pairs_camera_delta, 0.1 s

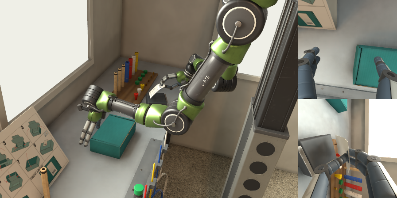R 83 -85 1639, -95 31 7, -30 -83 -47, 0, tips 0 -4 144, 12 7 146, -12 7 146. L -255 155 1244, -28 85 45, 25 -39 88, 126, tips 0 74 146, 12 -72 147, -12 -73 147. Base. Camera 920, 9 -86 -51

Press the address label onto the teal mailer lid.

R: position x=-56 y=+15 z=-56 rotation rx=-2.9 ry=+6.9 rz=-8.3 thumb thumb_x=+0 thumb_y=+22 thumb_z=-13 index index_x=+0 index_y=-18 index_z=-9 middle middle_x=+0 middle_y=-21 middle_z=-11 | L: position x=+0 y=+0 z=+0 thumb thumb_x=+0 thumb_y=+0 thumb_z=+0 index index_x=+0 index_y=+0 index_z=+0 middle middle_x=+0 middle_y=+0 middle_z=+0 | base forward=+0 left=+0 turn_left=+0.0
